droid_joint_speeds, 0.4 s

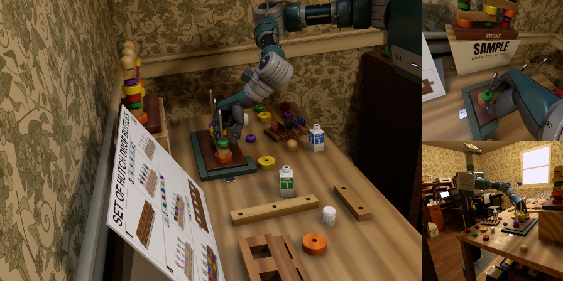R joints 87 32 -101 111 39 -86 138, 579 -33 86, 29 28 -91, 71 -70 1, 21, tips 15 20 124, 15 68 125, 6 45 63, -10 42 56, -22 42 51. Torso joints 702. Base. Camera 712 920 572, -9 -89 -45, -98 15 -10

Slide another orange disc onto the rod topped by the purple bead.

[0.14, 0.08, -0.03, 0.58, -0.01, 0.21, -0.33, 0.53, 0.000, -0.037, 0.000, 0.000, 0.048, 0.000, 0.000, 0.000, 0.020, 0.001, -0.004, 0.014, 0.001, -0.009, 0.013, 0.000, 0.000, 0.000, 0.000]
